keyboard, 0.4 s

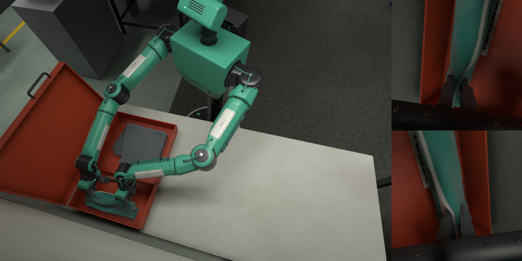R -574 1053 172, -15 84 -53, -21 -55 -81, 11. L -389 1054 127, -15 84 -53, 22 55 81, 12. Base. Camera 1944, -3 89 45, 100 4 0

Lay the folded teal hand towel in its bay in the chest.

R> d6 f24 w23 i3 l1 x5 L> d6 f24 w22 i3 l1 x5
